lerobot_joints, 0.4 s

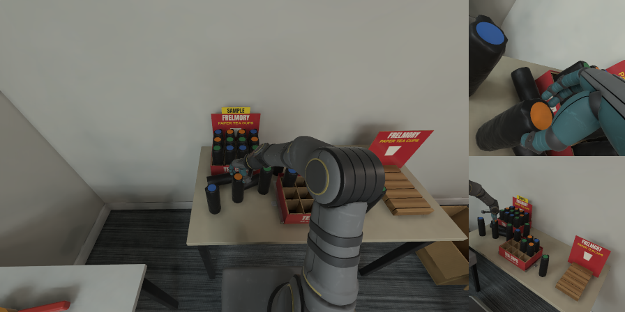R joints 10 26 19 110 44 21 -77, 505 131 927, -1 0 -100, 71 71 0, 49, tips 13 8 105, 18 71 105, 3 70 105. Torso joints 567. Base. Camera 21 157 1541, 70 -2 -71, -2 -100 0
{"j1.pos": 9.6, "j2.pos": 25.9, "j3.pos": 18.9, "j4.pos": 110.5, "j5.pos": 43.7, "j6.pos": 21.1, "j7.pos": -77.3, "grip.pos": 61, "thumb_x.pos": 12.6, "thumb_y.pos": 8.4, "thumb_z.pos": 104.7, "index_x.pos": 17.7, "index_y.pos": 70.7, "index_z.pos": 105.0, "middle_x.pos": 3.3, "middle_y.pos": 70.2, "middle_z.pos": 105.5, "t1.pos": 567.3, "forward.pos": 0.0, "left.pos": 0.0, "turn_left.pos": 0.0}

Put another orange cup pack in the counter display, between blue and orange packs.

{"j1.pos": 11.4, "j2.pos": 28.7, "j3.pos": 21.3, "j4.pos": 111.1, "j5.pos": 45.7, "j6.pos": 18.0, "j7.pos": -80.9, "grip.pos": 43, "thumb_x.pos": 12.7, "thumb_y.pos": 15.4, "thumb_z.pos": 104.7, "index_x.pos": 17.7, "index_y.pos": 61.8, "index_z.pos": 105.5, "middle_x.pos": 3.3, "middle_y.pos": 61.9, "middle_z.pos": 105.5, "t1.pos": 567.3, "forward.pos": 0.0, "left.pos": -0.1, "turn_left.pos": 0.0}
